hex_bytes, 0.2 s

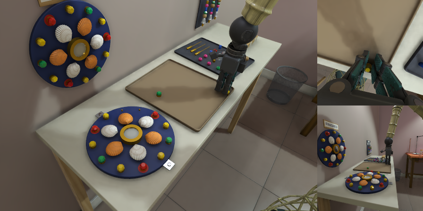R 289 494 649, 0 100 0, 57 0 82, 18. Base. Camera 523, 4 69 73, 100 -6 0

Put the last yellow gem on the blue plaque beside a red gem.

802803795800800800FFF800800800
